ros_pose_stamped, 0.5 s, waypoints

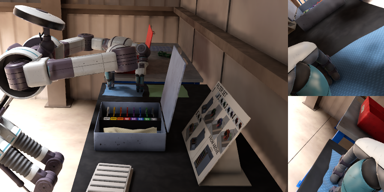R 459 376 872, 1 0 -100, 0 100 0, 8, tips 21 44 153, 30 73 154, 6 73 154. L 651 360 871, 0 -1 -100, 1 100 -1, 44, tips 22 -26 153, 30 -90 155, 6 -90 155. Base. Camera 593 -1654 1535, 4 94 -34, 100 -3 3
right_pose: {position: {x: 0.4591, y: 0.3761, z: 0.8724}, orientation: {x: 0.000, y: 1.000, z: -0.001, w: 0.005}}
right_gripper: {position: 0.0085}
right_thumb: {thumb_x: 0.0214, thumb_y: 0.0441, thumb_z: 0.1530}
right_index: {index_x: 0.0300, index_y: 0.0732, index_z: 0.1544}
right_middle: {middle_x: 0.0060, middle_y: 0.0729, middle_z: 0.1540}
left_pose: {position: {x: 0.6510, y: 0.3600, z: 0.8707}, orientation: {x: -0.006, y: -1.000, z: 0.003, w: 0.002}}
left_gripper: {position: 0.0436}
left_thumb: {thumb_x: 0.0216, thumb_y: -0.0261, thumb_z: 0.1534}
left_index: {index_x: 0.0299, index_y: -0.0901, index_z: 0.1546}
left_middle: {middle_x: 0.0059, middle_y: -0.0902, middle_z: 0.1546}
base: {forward: 0.0000, left: 0.0000, turn_left: 0.000}

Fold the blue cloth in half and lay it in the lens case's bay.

right_pose: {position: {x: 0.4589, y: 0.3710, z: 0.8900}, orientation: {x: 0.000, y: 1.000, z: -0.001, w: 0.001}}
right_gripper: {position: 0.0253}
right_thumb: {thumb_x: 0.0213, thumb_y: 0.0339, thumb_z: 0.1531}
right_index: {index_x: 0.0300, index_y: 0.0817, index_z: 0.1546}
right_middle: {middle_x: 0.0060, middle_y: 0.0823, middle_z: 0.1540}
left_pose: {position: {x: 0.6508, y: 0.3607, z: 0.8687}, orientation: {x: -0.006, y: -1.000, z: 0.001, w: 0.004}}
left_gripper: {position: 0.0439}
left_thumb: {thumb_x: 0.0216, thumb_y: -0.0251, thumb_z: 0.1533}
left_index: {index_x: 0.0299, index_y: -0.0903, index_z: 0.1546}
left_middle: {middle_x: 0.0059, middle_y: -0.0898, middle_z: 0.1551}
